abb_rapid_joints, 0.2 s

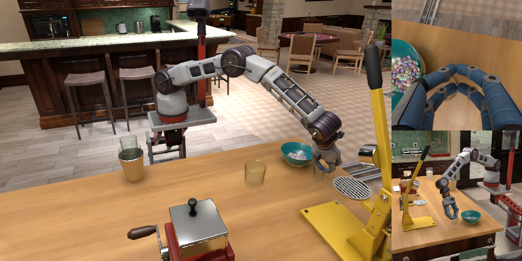R joints -31 64 58 34 59 -2, 792 496 74, -19 45 -87, 96 27 -7, 0, tips 19 -6 146, 18 6 146, -18 8 146, -18 -7 147. Torso joints 535. Base. Camera 1404 -209 673, -85 24 -48, 28 96 -2
MoveAbsJ [-31.2,64.0,57.5,34.5,59.0,-1.5], vmax, fine, tool0;
g_MoveTo 0.0;
Set_thumb [18.8,-6.2,146.5];
Set_index [18.4,6.4,146.4];
Set_middle [-18.4,8.0,146.4];
Set_ring [-18.4,-7.5,146.7];
Set_torso [534.6];
Set_base [0.0,0.0,0.0];

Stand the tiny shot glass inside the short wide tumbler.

MoveAbsJ [-31.1,60.5,59.5,33.8,59.9,-0.4], vmax, fine, tool0;
Set_thumb [18.8,-4.1,145.5];
Set_index [18.4,2.6,144.7];
Set_middle [-18.4,4.2,144.9];
Set_ring [-18.4,-1.9,144.4];
Set_base [0.0,0.1,0.0];
